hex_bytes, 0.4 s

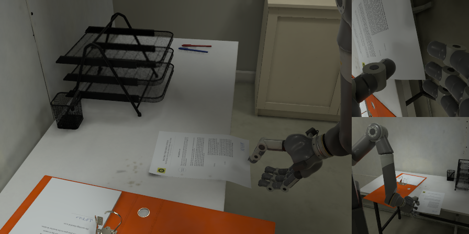R 233 725 792, -66 67 35, 59 74 -32, 40, tips 0 -33 175, 30 31 178, 0 31 178, -30 31 178. Camera 752, -1 57 82, 100 1 0

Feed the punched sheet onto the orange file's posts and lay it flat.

8039118B1B2F81D80CBBD800800800800800800800800800800800800
